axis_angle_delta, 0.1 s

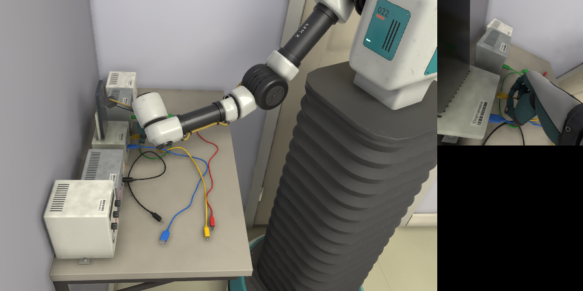R 497 -351 36, 14 -12 -98, -59 -81 1, 0, tips 17 39 106, 19 55 108, 6 44 65, -10 43 57, -22 41 52. Base. Camera 797 494 786, -42 -63 -65, -87 49 9

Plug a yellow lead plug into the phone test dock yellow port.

position: 0.4 -0.2 0.0; rotation: 0.06 -0.87 0.49 0.1; thumb: 0.2 0.5 -0.3; index: 0.1 -0.6 -0.3; middle: 0.0 0.1 -0.1; ring: 0.0 0.0 0.0; little: 0.0 0.0 0.0
base: 0.0 0.0 0.0
